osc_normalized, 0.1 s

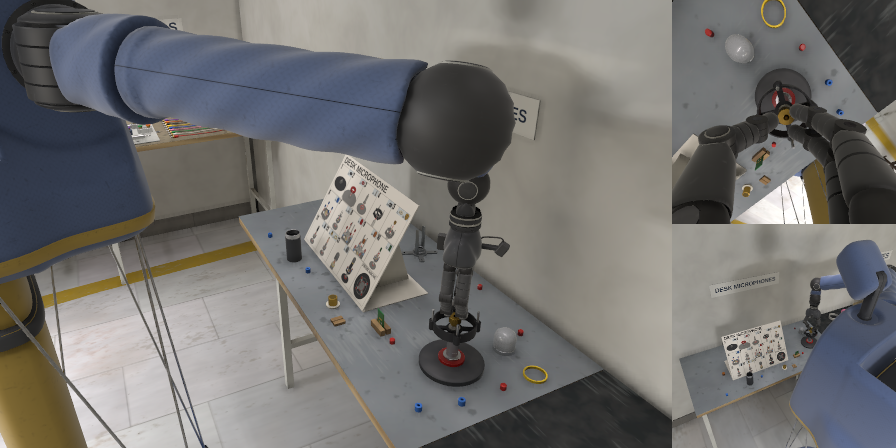R 642 -501 154, -3 -3 -100, -85 -53 4, 13, tips 0 -19 176, 15 17 178, -15 17 178. Base. Camera -54 -1106 797, 49 74 -45, 82 -57 -3

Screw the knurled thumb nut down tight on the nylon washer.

[-0.003, 0.000, -0.001, -0.001, 0.000, 0.297, 0.85, 0.000, 0.007, -0.004, 0.000, -0.011, -0.002, 0.000, -0.007, -0.002, 0.000, 0.000, 0.000]
